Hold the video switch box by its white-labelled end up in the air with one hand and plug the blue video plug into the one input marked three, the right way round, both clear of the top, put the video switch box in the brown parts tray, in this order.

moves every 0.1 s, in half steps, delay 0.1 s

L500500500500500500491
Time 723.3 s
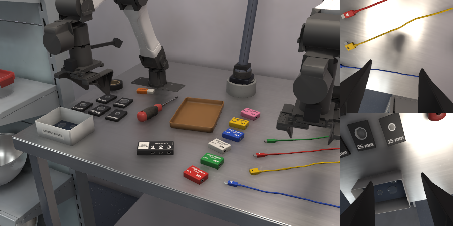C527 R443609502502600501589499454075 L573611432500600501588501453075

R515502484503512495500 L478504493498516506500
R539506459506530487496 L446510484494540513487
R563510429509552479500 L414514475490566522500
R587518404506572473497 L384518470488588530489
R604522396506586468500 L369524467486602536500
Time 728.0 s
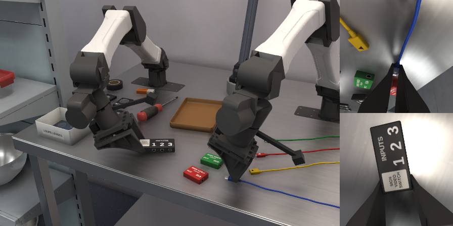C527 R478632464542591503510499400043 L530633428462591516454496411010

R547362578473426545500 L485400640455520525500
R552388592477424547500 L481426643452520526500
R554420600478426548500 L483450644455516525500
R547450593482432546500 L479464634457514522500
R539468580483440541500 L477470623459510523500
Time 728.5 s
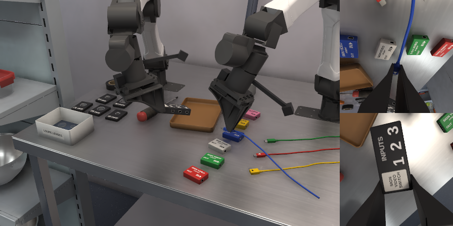C527 R490609476517599498553489416043 L530617461454589504440472425010

R527476558480450535500 L473470604463506524500
R520480542479460529500 L472474587466502523500
R514484530480468523500 L473478566472498520500
R511486519482476520500 L473484549477496516500
R507488512486482515500 L475498534481496511500
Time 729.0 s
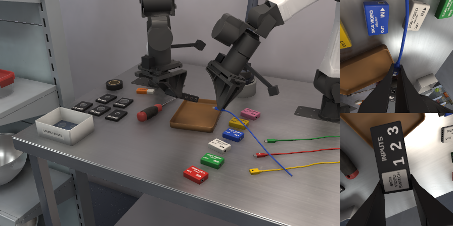C527 R497606489501600493575495434043 L526614484446584494436453439010

R506490506488486511500 L476508522486494507500
R502490504 L472502513488494507500
L468492508490496508500
L472490503493496507500
hold
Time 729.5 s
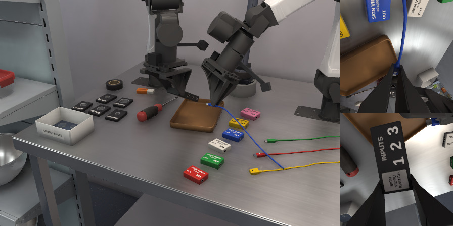C527 R498606490496599491579497439043 L523615489443581488437447443010

hold
R500488500 L479484499
hold
L482488502
L477490506
L470490514500500507500
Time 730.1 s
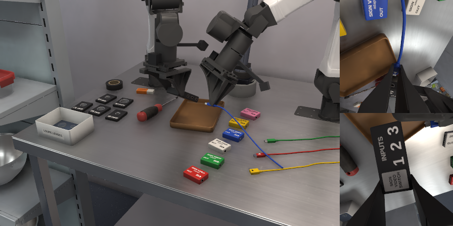C527 R498606490496599490579497439043 L522614489442580487438446443010

L465490518500502507500
L464488519
L462486518
L463484516500500507500
L466486516500500507500
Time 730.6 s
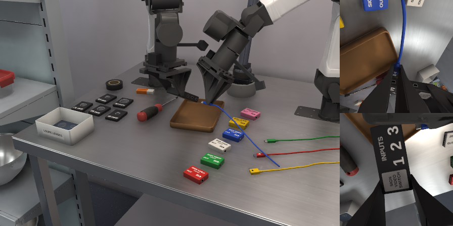C527 R498606490496599490579497439043 L519614491441580488437445444010

L470488514500500507500
L473490511
L473490511500500507500
L475490510
L476490508
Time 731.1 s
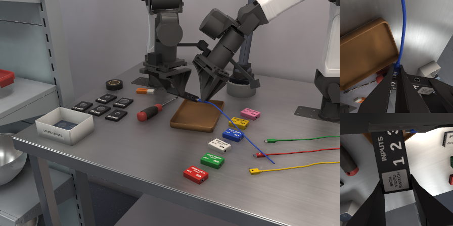C527 R498606490496599490580497439043 L516613493440579489437445445010

hold
L480490506
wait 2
R519488474485502490500 L470482521506506513500
R537486450476506482500 L461474534510512518500
R549482436470508476500 L452468545514516523500
R555478426467508474500 L444462552516520527500
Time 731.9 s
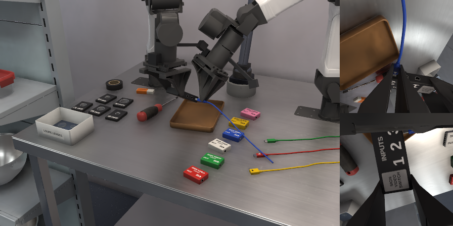C527 R498606490496599490580497439043 L515613494440579489438444445010

R556478425465510473500 L444460552
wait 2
R585458391451512458500 L417440584524530540500
R616436356436514441500 L391418615532542554500
R647406322420514424500 L367390652540554567500
R678374294405514407500 L345362686548566579500
R701342273394514392500 L331334715555578591500
R721316257384512381500 L321310737560588601500
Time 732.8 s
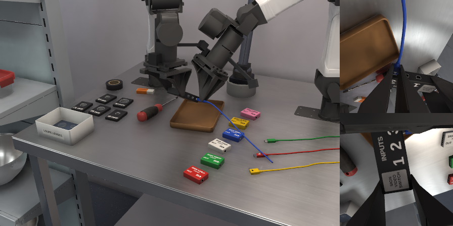C527 R500606489498599489579494439043 L514613495439578490438444445010

R721310257382512380500 L321306737562588603500
R712318263388510386500 L327314729560584599500
R668368301408512411500 L353358681547566578500
R617422350433512442500 L386408626533544555500
R567458405460508467500 L426446576519524534500
R522486459483502489500 L466478530506508513500
R491496503503498507500 L499496502497498498500
R467500536518492516500 L526510479490490486500
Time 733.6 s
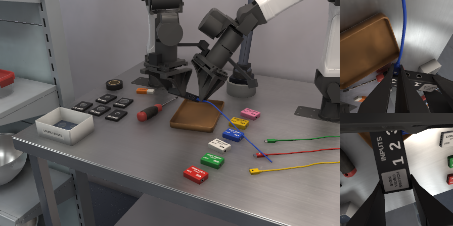C527 R500606489498599489579494439043 L514613496439579490437444446010

R463502543520492518500 L531512475488488485500
R466502538 L527512477490490486500
R486500517509496508500 L510506492495496492500
R503498495497498501500 L494500506500502500500
R507496490496500499500 L489498510502502501500
R505496489
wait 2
L491498506502502501518
hold
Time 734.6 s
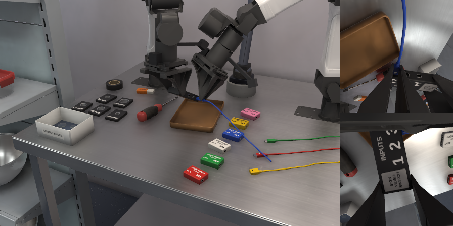C527 R499606490497599490579496439043 L515613495439579489438444445010

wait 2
L504488505
L527468503499500502500
L553446496499496504500
L581428486502490508500
L601426473504480512500
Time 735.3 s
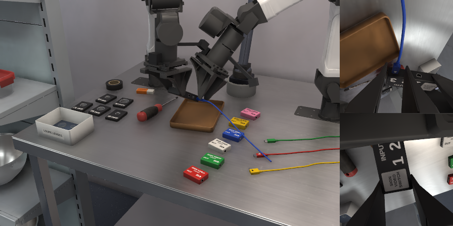C527 R499606490497599490579496439043 L516611495439578489438444445028

L609432454505470518500
L607446438506462520500
L608466422507456519500
L606486419508454517500
L604502422508458513500
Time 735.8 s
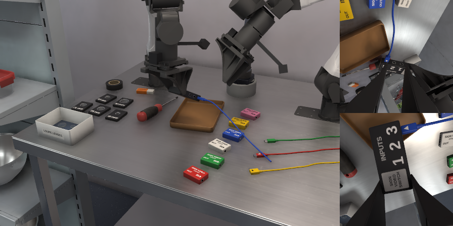C527 R500606489498599490578495438043 L531598490432572484451439438028

L585508436509464508500
L558510462
L530512486
hold
hold
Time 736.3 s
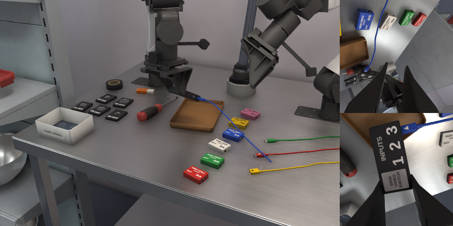C527 R499606489497599490578496438043 L546595476431565469473437427028

R518504519514484493500
R535512545531470485500
R551528569547454478500
R559546586561444473500
R555572595568440468500
